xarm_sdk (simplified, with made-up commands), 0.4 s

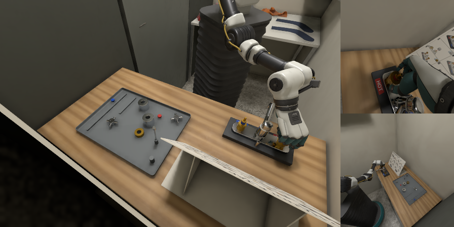R 675 -221 76, 2 12 -99, 99 -16 0, 30, tips 15 15 124, 15 78 125, 6 43 74, -10 40 65, -22 40 59. Base. Camera 805 -705 589, -61 20 -76, 36 93 -4
arm.set_servo_cartesian([674.8, -221.1, 76.1, 179.9, -7.0, 80.7])
arm.set_gripper_position(267)
arm.move_thumb(15.3, 15.5, 124.4)
arm.move_index(15.2, 77.7, 125.2)
arm.move_middle(6.4, 43.5, 73.6)
arm.move_ring(-9.8, 40.4, 65.0)
arm.move_little(-21.5, 39.8, 58.7)
base.move(0.0, 0.0, 0.0)

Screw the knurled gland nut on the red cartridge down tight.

arm.set_servo_cartesian([674.0, -221.5, 121.3, 180.2, -3.0, 80.6])
arm.set_gripper_position(456)
arm.move_thumb(15.5, 1.6, 124.4)
arm.move_index(15.1, 92.2, 125.2)
arm.move_middle(6.4, 43.6, 73.9)
arm.move_ring(-9.9, 40.4, 65.4)
arm.move_little(-21.0, 39.0, 59.8)
base.move(0.0, 0.1, 0.0)
